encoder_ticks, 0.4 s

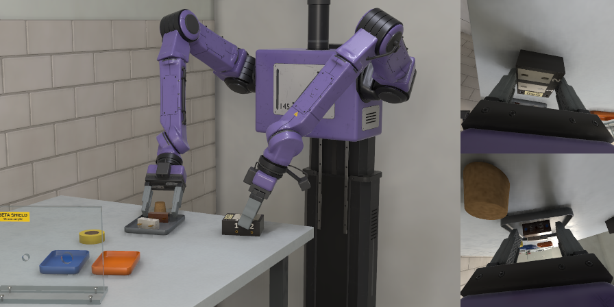R joints 125 9 12 107 -24 26 -20, 587 -140 30, 63 31 -71, -44 90 0, 66. L joints 123 16 25 99 -18 -22 -38, 538 91 34, 18 -37 -91, 90 43 0, 70. Torso joints 720. Camera 1996 1089 494, -80 -58 -17, -58 81 0
3467,2151,2190,3269,1773,2340,1826,66,3450,2227,2337,3172,1840,1798,1616,70,720

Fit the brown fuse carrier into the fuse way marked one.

3452,2149,2190,3259,1770,2346,1824,66,3443,2223,2336,3166,1841,1797,1617,60,719
